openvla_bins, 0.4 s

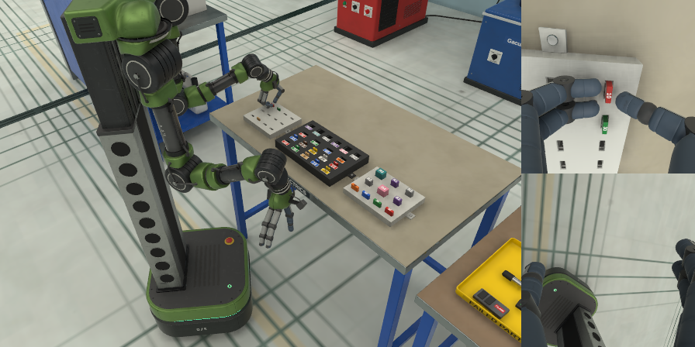R 54 182 1304, -6 96 26, -55 19 -81, 126, tips 0 -75 146, 12 74 147, -12 74 147. L 52 -305 1920, 12 71 69, 79 -49 37, 13, tips 0 16 129, 12 -14 130, -12 -15 130. Base. Camera 1080, -7 -75 -66

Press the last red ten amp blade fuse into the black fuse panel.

128 128 128 128 128 128 255 128 128 128 128 128 128 128 128 128 129 128 128 128 128 128 11 128 125 128 128 132 128 128 131 128 128 128 128
